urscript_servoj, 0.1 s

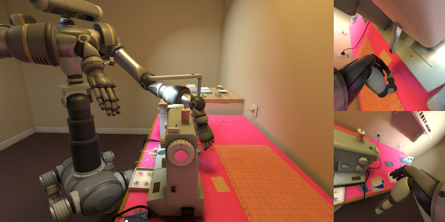R joints 85 33 -89 100 -131 75 -108, 593 -65 1100, 0 0 -100, 100 0 0, 81, tips 13 -10 103, 18 89 104, 3 90 105, -11 90 102, -24 88 86. L joints 45 19 -12 37 31 -57 -56, 648 342 843, -5 36 -93, -75 60 27, 6, tips 15 -25 90, 15 -51 91, 5 -36 57, -8 -35 50, -18 -34 46. Torso joints 341. Camera 1102 -279 1246, -72 63 -29, 66 75 -1
servoj([1.4761, 0.5680, -1.5539, 1.7386, -2.2793, 1.3132, -1.8822]) # right
rq_move(0) # right
set_thumb([0.013, -0.010, 0.103]) # right
set_index([0.018, 0.089, 0.104]) # right
set_middle([0.003, 0.090, 0.105]) # right
set_ring([-0.011, 0.090, 0.102]) # right
set_little([-0.024, 0.088, 0.086]) # right
servoj([0.7898, 0.3229, -0.2159, 0.6466, 0.5337, -0.9975, -0.9766]) # left
rq_move(237) # left
set_thumb([0.015, -0.025, 0.090]) # left
set_index([0.015, -0.051, 0.091]) # left
set_middle([0.005, -0.036, 0.057]) # left
set_ring([-0.008, -0.035, 0.050]) # left
set_little([-0.018, -0.034, 0.046]) # left
set_torso([0.341])

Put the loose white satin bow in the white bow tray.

servoj([1.4809, 0.5708, -1.5510, 1.7457, -2.2790, 1.3176, -1.8801]) # right
servoj([0.7840, 0.3268, -0.2154, 0.6674, 0.5323, -1.0072, -0.9693]) # left
rq_move(247) # left
set_thumb([0.015, -0.028, 0.089]) # left
set_index([0.015, -0.048, 0.090]) # left
